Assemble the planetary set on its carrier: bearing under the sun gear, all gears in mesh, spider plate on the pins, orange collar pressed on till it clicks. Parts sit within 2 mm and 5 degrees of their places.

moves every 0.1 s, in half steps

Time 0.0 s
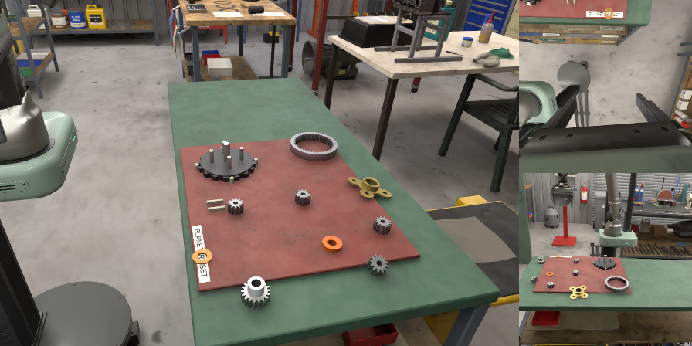C531 R419551366500600500533500406110e368476439

hold
R512508502501504498500
R530522505499512496500
R552536508499522491500
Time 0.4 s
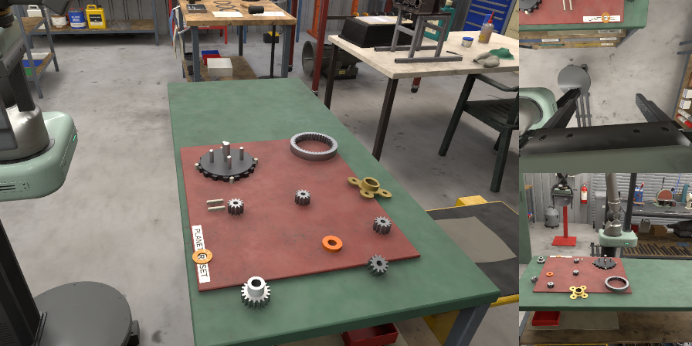C531 R424554366502600499527499404110e368477438

R571548511498530487500
R579554510498532487500
R583556511498534487500
R583556511499534485500
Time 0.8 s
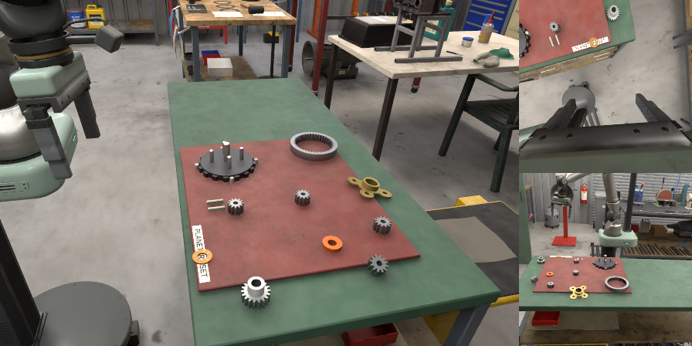C531 R441566369512599497502496400110e373478433

R583556511497534484500
R583558511497534484500
R583558513499534485500
R583556511499534485500
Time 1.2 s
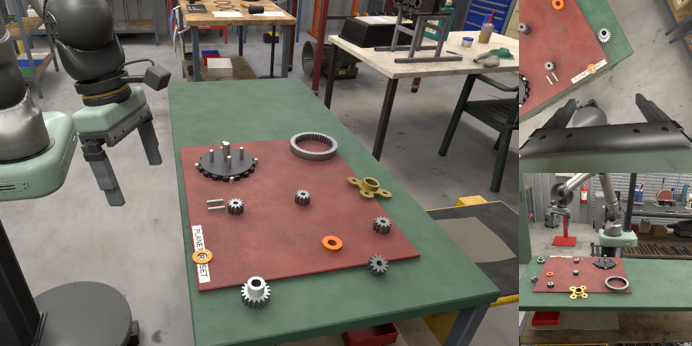C531 R460579372521597492475497403110e382481427

R584556509497534484500
R576558508497530484500
R566562507498526487500
R545556504499520491500
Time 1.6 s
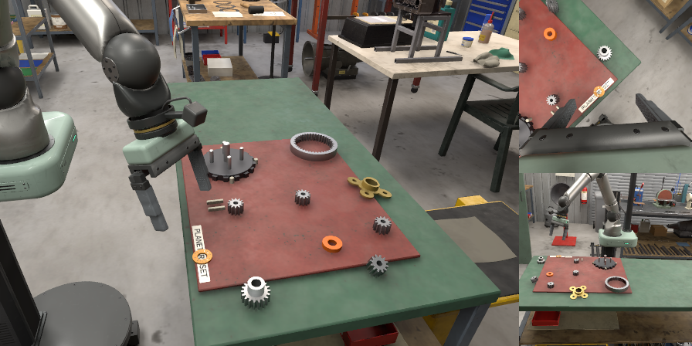C531 R475592374528595485454500411110e393486423

R525542503499510496500
R506526500499504497500
R503516499
R500510500
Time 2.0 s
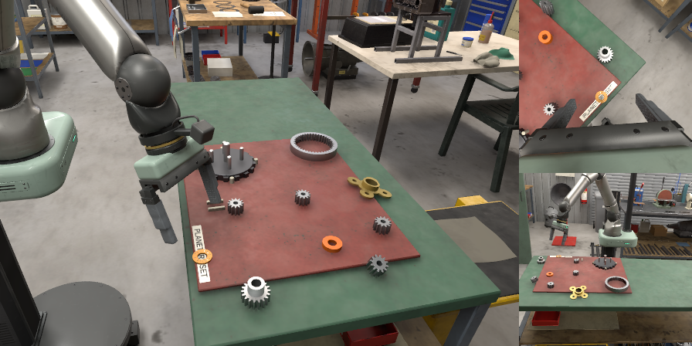C531 R477598374529594484451500413110e398489422

R498506499
R498504499
R500502500
hold
hold
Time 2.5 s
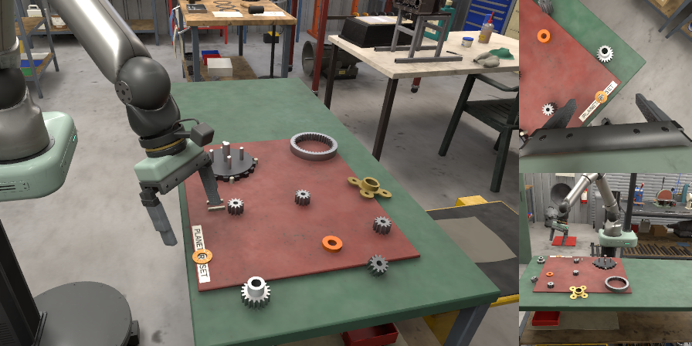C531 R477598374529594484452500413110e398489422

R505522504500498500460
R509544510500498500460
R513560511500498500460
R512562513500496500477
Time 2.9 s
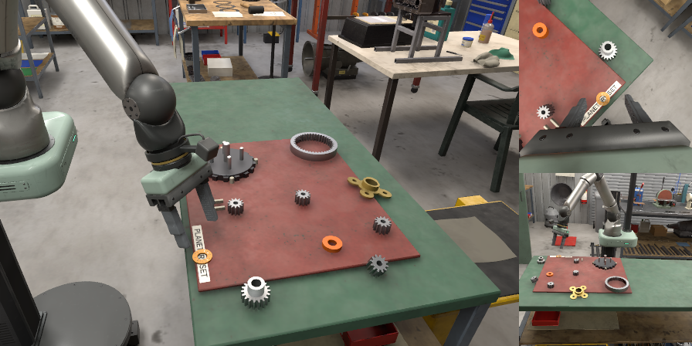C531 R479607376529594484453500412069e403492420

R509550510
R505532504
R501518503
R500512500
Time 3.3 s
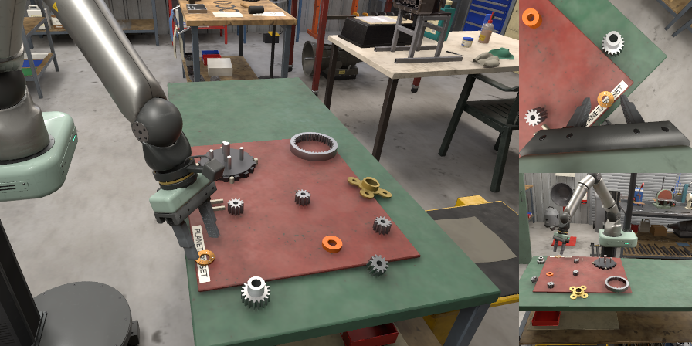C531 R480615377529594485454500411054e407496418

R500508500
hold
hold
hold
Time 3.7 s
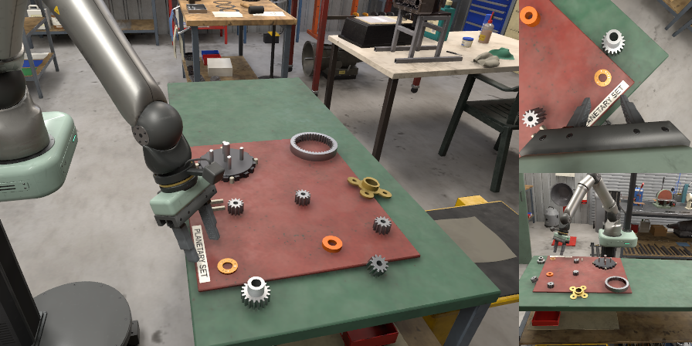C531 R480616377529594485454500411054e408496417

R515496493
R531492486500498500500
R538492482
R536492483499498497500e512516485
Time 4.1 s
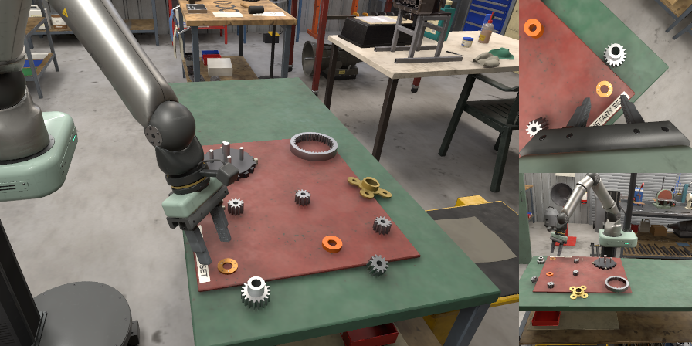C531 R487614374530594485455500411054e410499416

R526498488e507514486
R513506492
R508508496
R503506499
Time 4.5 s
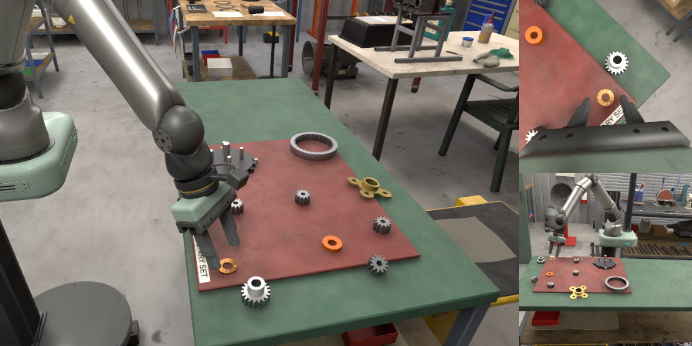C531 R490615372531594485455500411054e411501414

R500504500
R500504500
hold
hold
hold
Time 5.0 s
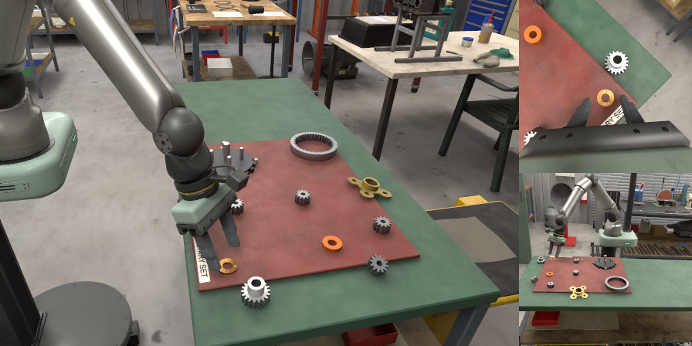C531 R490616372531594485455500411054e412501414

R508494496
R513490492
R511498493
R505506498
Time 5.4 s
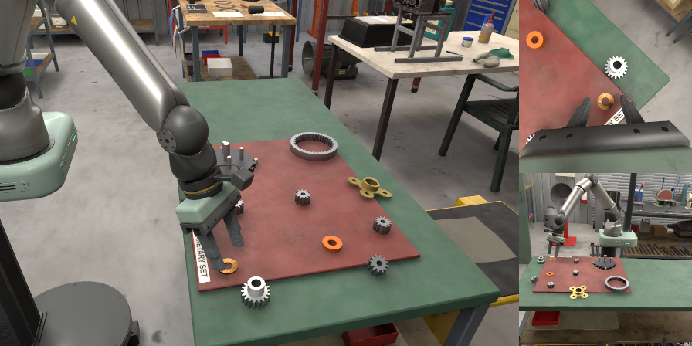C531 R492615371531594485455500411054e412502414

R502506501
R502504501
R500502500
hold
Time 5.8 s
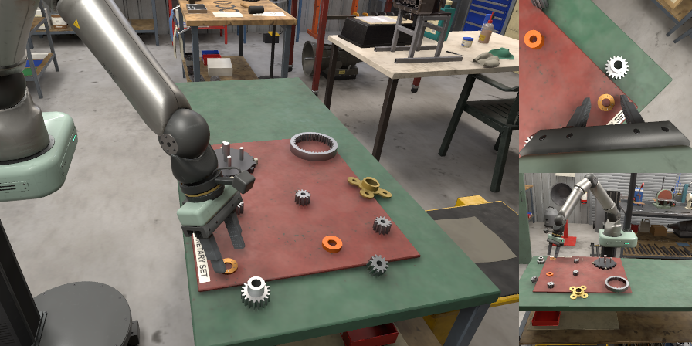C531 R492616371531594485455500411054e413503413

hold
R500510500
R500520500
R500522500
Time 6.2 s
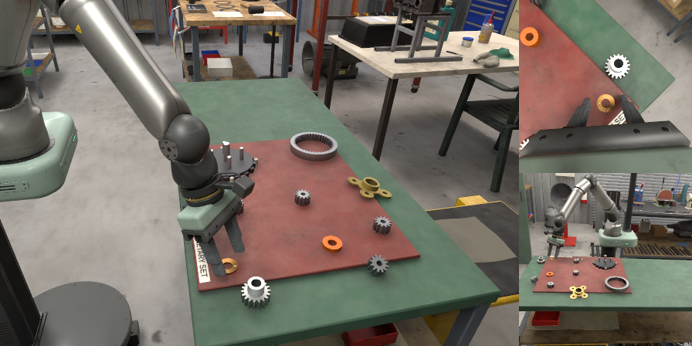C531 R492619371531594485455500411054e414504413

R500516500
R500512500
R500508500
hold
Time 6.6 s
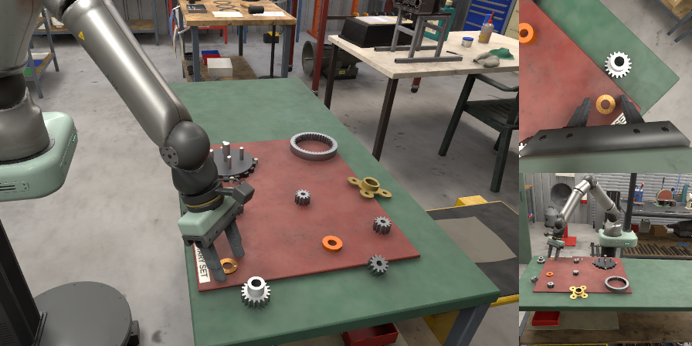C531 R492621371531594485455500411054e415505412

hold
R500500500500500500460
R500500500500500500460
R500500500500500500460
R500500500500500500490
R500500500500500500490
R500500500500500500490
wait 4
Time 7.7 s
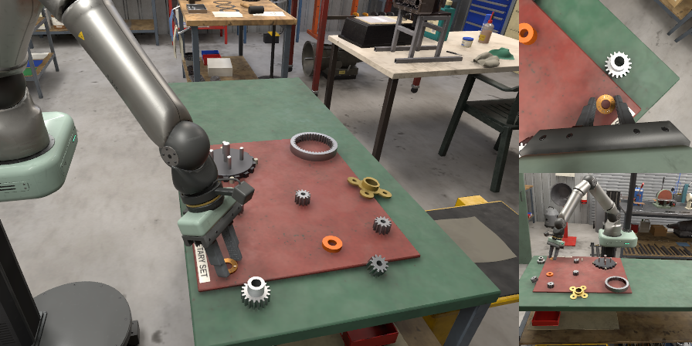C531 R492621371531594485455500411035e415505412

R500476506
R500454517
R496452552
R495466583500502500500
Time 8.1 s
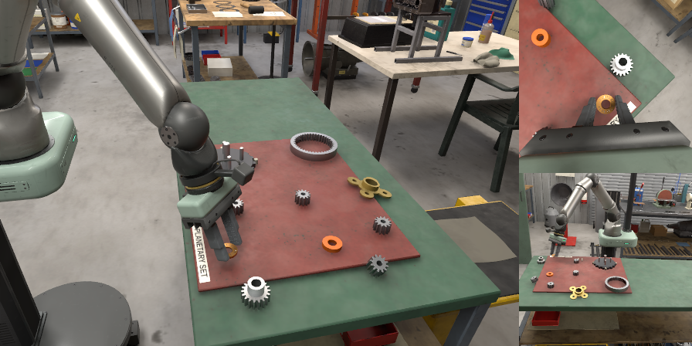C531 R492614377531594485455500411035e412500417

R495474602
R494478606
R493480608
R493482608
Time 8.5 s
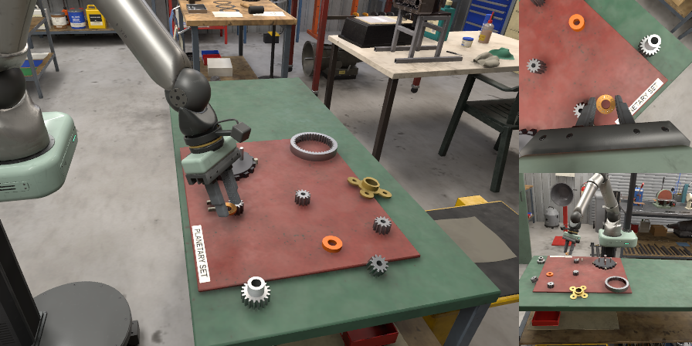C531 R490608400531594484454500411035e410492433

R493482608
R494482606500502500500
R494482606
R493482608
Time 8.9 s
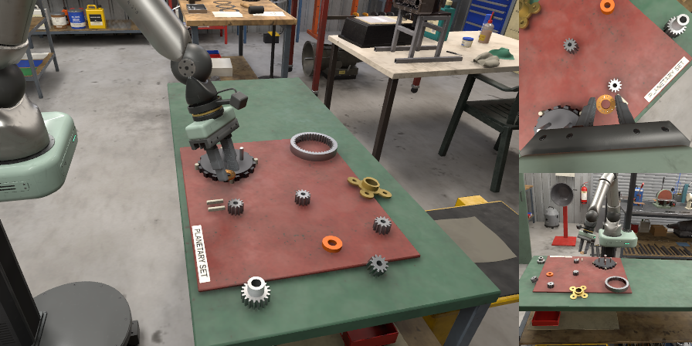C531 R488604424531594484454500411035e406487448

R493482608
R494480606500502500500
R494482600
R495488590
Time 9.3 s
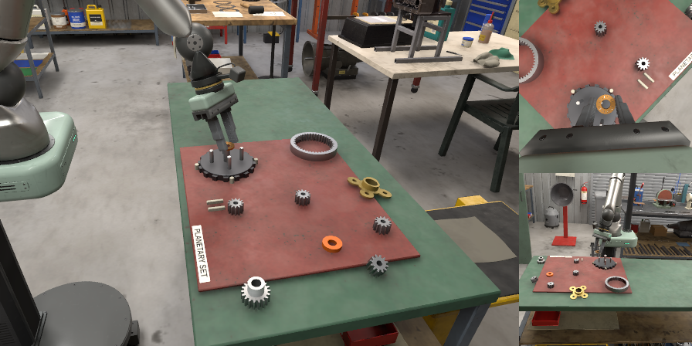C531 R487600447531594483453500412035e401485460

R497502563
R498514535e509504510
R499516515
R501512504
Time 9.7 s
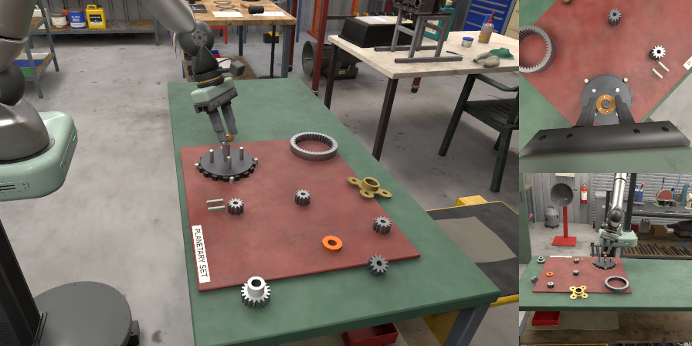C531 R486602457531594483453500412035e401485464

R500508500
hold
R500502500
hold
hold
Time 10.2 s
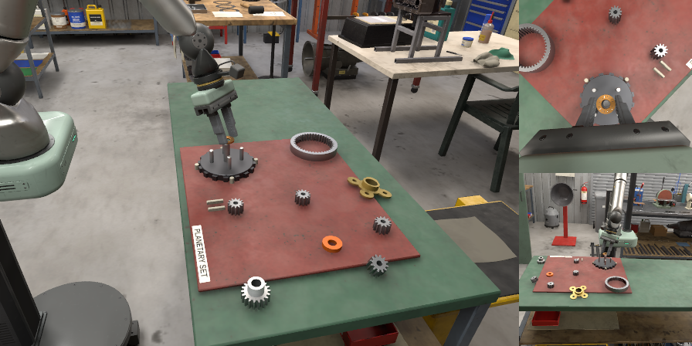C531 R486603457531594483453500412035e402486464

hold
R500504500
R500510500501500503500
R500514500
R500516500
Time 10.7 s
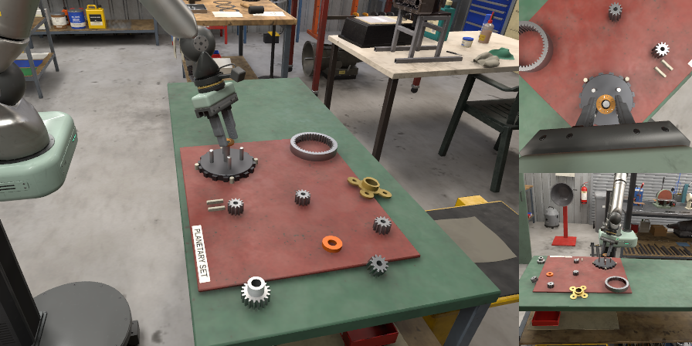C531 R486605457530594484453500412035e404486464

R498526499
R500538500
R500542500
R500540500
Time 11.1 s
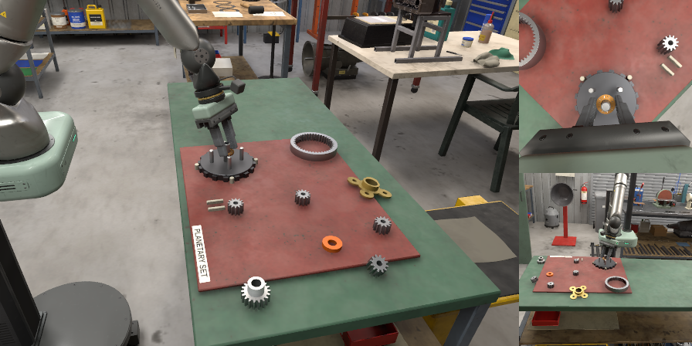C531 R486612457530594484453500412035e408489466

R500530500
R500518500
R500508500
R500504500
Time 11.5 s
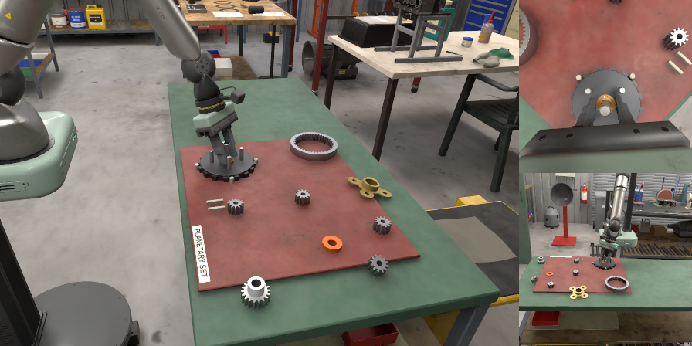C531 R486617457530594484453500412035e411491467

hold
hold
hold
R500502500500500500510
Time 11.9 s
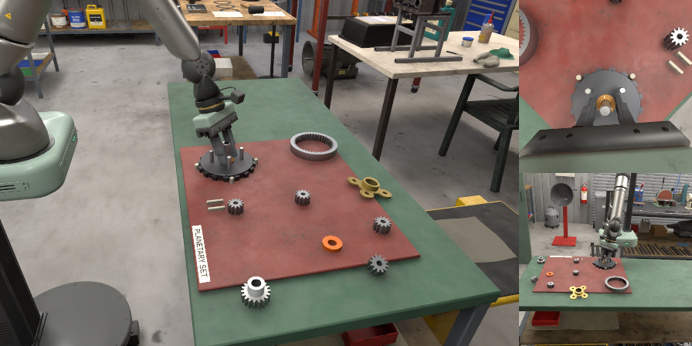C531 R486617457530594484453500412035e411491467

R500502500500500500507
hold
hold
R500488500
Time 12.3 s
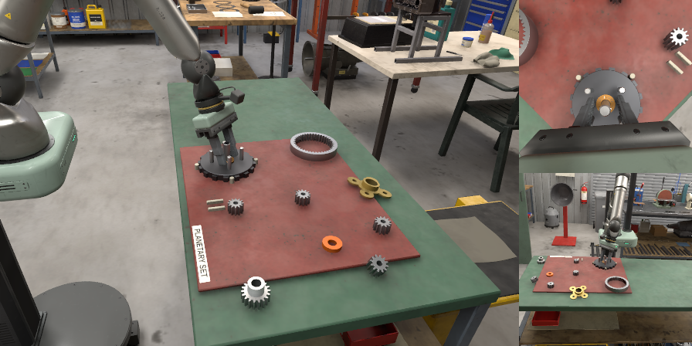C531 R486617457530594484453500412042e411491468

R500464500
R501436492
R504418476
R510428448500500500506
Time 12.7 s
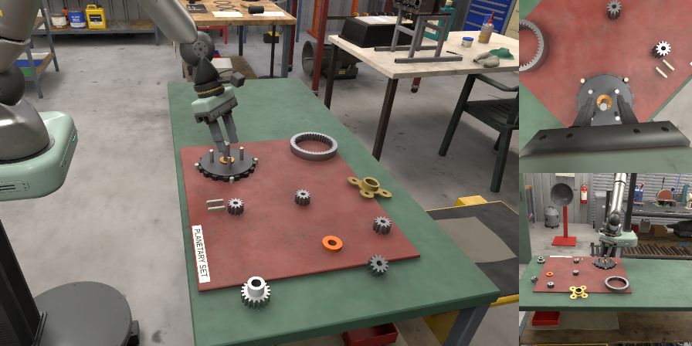C531 R486604454530594484453500412042e403486463

R515458418
R518488398
R520502392
R520506392
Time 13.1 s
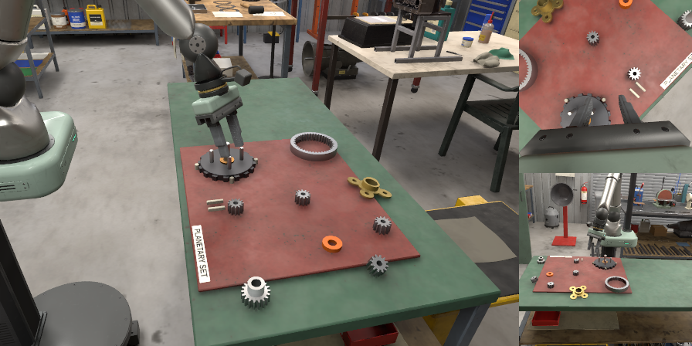C531 R490599434530594484453500412048e404486453

R518508392
R518508392
R517508394
R518508392499502497500
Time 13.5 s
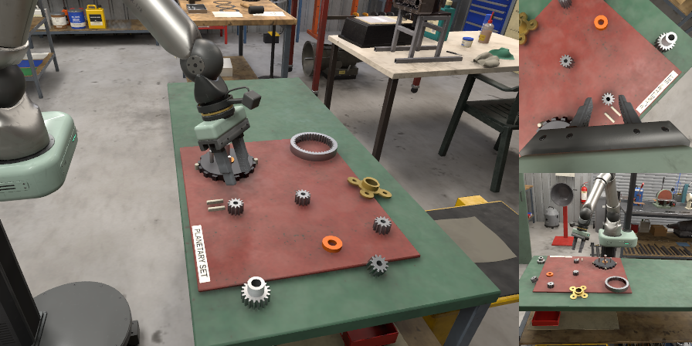C531 R494601410530594484453500412048e409490441

R520508392
R519508394
R517508394
R518508392
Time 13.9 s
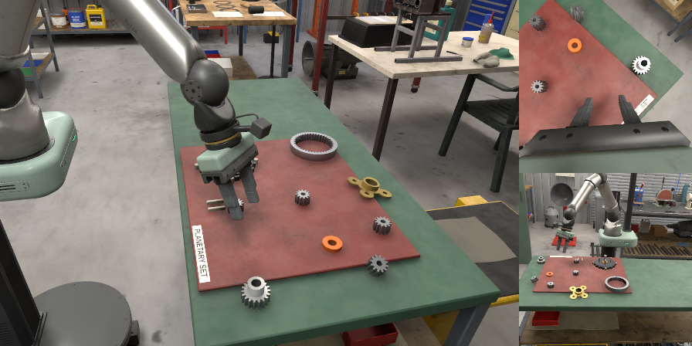C531 R499603386531594483452500412048e413496427

R518508392
R518508398
R517510406
R513516428
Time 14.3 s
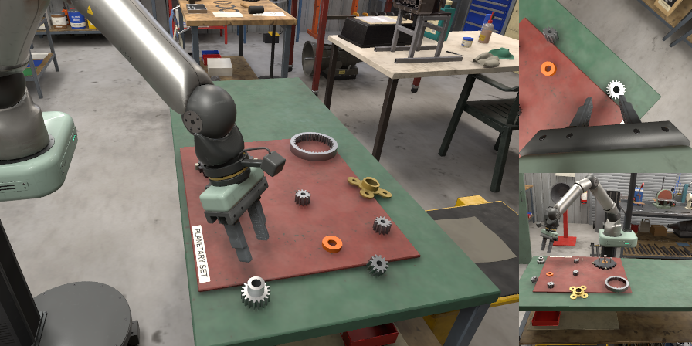C531 R503605363530594484452500412048e417506414

R507524458
R502524482
R500518494
R501510498
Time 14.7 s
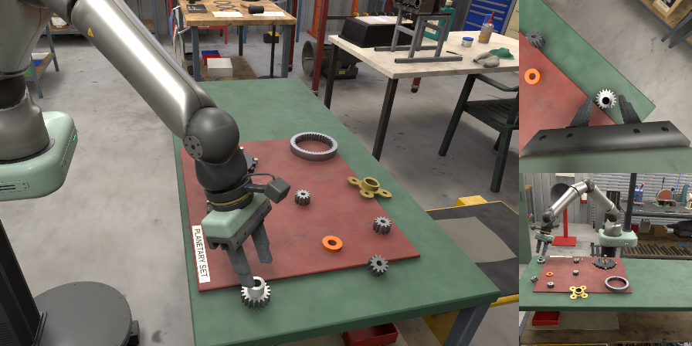C531 R504609357531594483452500412048e419510410

R500506500
R500504500
hold
hold
